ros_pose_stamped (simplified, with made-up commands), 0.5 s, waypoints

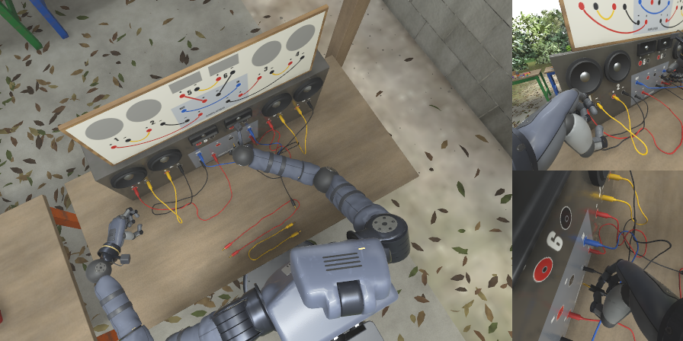R 610 -10 127, 46 46 -76, -5 -84 -54, 0, tips 17 36 105, 19 56 108, 6 45 63, -10 42 56, -22 41 51. L 507 418 205, 15 -57 -81, -93 19 -31, 12, tips 17 -28 106, 17 -66 108, 7 -44 74, -10 -40 66, -21 -39 60. Base. Camera 171 118 1355, 25 -13 -96, -47 -88 0
right_pose: {position: {x: 0.6104, y: -0.0104, z: 0.1274}, orientation: {x: -0.934, y: 0.089, z: -0.218, w: 0.267}}
right_gripper: {position: 0.0000}
right_thumb: {thumb_x: 0.0174, thumb_y: 0.0362, thumb_z: 0.1054}
right_index: {index_x: 0.0188, index_y: 0.0559, index_z: 0.1077}
right_middle: {middle_x: 0.0064, middle_y: 0.0453, middle_z: 0.0628}
right_ring: {ring_x: -0.0104, ring_y: 0.0423, ring_z: 0.0560}
right_little: {little_x: -0.0220, little_y: 0.0414, little_z: 0.0508}
left_pose: {position: {x: 0.5071, y: 0.4183, z: 0.2049}, orientation: {x: 0.565, y: -0.764, z: 0.288, w: 0.115}}
left_gripper: {position: 0.0117}
left_thumb: {thumb_x: 0.0170, thumb_y: -0.0282, thumb_z: 0.1063}
left_index: {index_x: 0.0173, index_y: -0.0658, index_z: 0.1082}
left_middle: {middle_x: 0.0066, middle_y: -0.0439, middle_z: 0.0741}
left_ring: {ring_x: -0.0100, ring_y: -0.0403, ring_z: 0.0659}
left_little: {little_x: -0.0215, little_y: -0.0392, little_z: 0.0597}
base: {forward: 0.0000, left: 0.0000, turn_left: 0.000}

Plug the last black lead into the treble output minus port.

right_pose: {position: {x: 0.6193, y: -0.0104, z: 0.1262}, orientation: {x: -0.933, y: 0.088, z: -0.220, w: 0.269}}
right_gripper: {position: 0.0002}
right_thumb: {thumb_x: 0.0209, thumb_y: 0.0589, thumb_z: 0.0894}
right_index: {index_x: 0.0237, index_y: 0.0338, index_z: 0.0905}
right_middle: {middle_x: 0.0064, middle_y: 0.0450, middle_z: 0.0628}
right_ring: {ring_x: -0.0107, ring_y: 0.0425, ring_z: 0.0558}
right_little: {little_x: -0.0216, little_y: 0.0414, little_z: 0.0506}
left_pose: {position: {x: 0.5066, y: 0.4179, z: 0.2050}, orientation: {x: 0.565, y: -0.764, z: 0.288, w: 0.115}}
left_gripper: {position: 0.0115}
left_thumb: {thumb_x: 0.0174, thumb_y: -0.0279, thumb_z: 0.1067}
left_index: {index_x: 0.0171, index_y: -0.0656, index_z: 0.1082}
left_middle: {middle_x: 0.0066, middle_y: -0.0440, middle_z: 0.0742}
left_ring: {ring_x: -0.0100, ring_y: -0.0403, ring_z: 0.0656}
left_little: {little_x: -0.0209, little_y: -0.0390, little_z: 0.0593}
base: {forward: 0.0002, left: 0.0000, turn_left: 0.000}
